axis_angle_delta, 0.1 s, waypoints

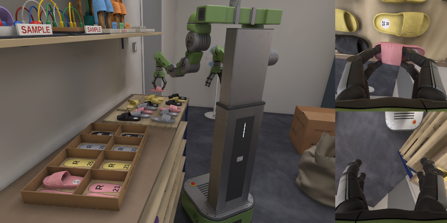R 356 -156 163, 0 0 -100, 0 100 0, 126, tips 18 -74 147, 18 74 147, -18 74 147, -18 -74 147. L 628 219 103, 1 0 -100, 53 85 1, 41, tips 18 29 146, 18 -29 146, -18 -29 146, -18 31 147. Base. Camera -1052 896 575, 85 -38 -36, -41 -91 1

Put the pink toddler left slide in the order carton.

right position: 0.0 0.1 0.0; rotation: -0.21 -0.98 -0.01 0.1
left position: -7.3 7.3 0.7; rotation: 0.01 0.02 1.00 25.9; gripper: 2.6; thumb: 0.0 -0.1 -0.1; index: 0.0 0.5 -0.1; middle: 0.0 0.4 0.0; ring: 0.0 -0.6 -0.1
base: 0.0 0.0 0.0
